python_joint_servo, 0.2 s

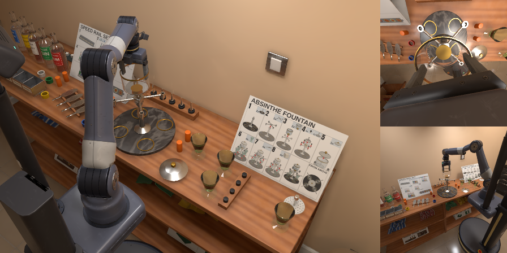R joints -28 37 58 0 86 -167, 525 247 344, 0 -1 -100, 26 -97 1, 94. Torso joints 539. Base. Camera -369 -670 1290, 58 41 -71, 58 -82 0
arm.servo_j([-0.491, 0.638, 1.011, -0.009, 1.493, -2.914])
arm.gripper.move(0.094)
torso.move(0.539)
base.move(0.000, 0.000, 0.000)

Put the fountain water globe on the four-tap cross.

arm.servo_j([-0.490, 0.638, 1.012, -0.007, 1.490, -2.913])
arm.gripper.move(0.110)
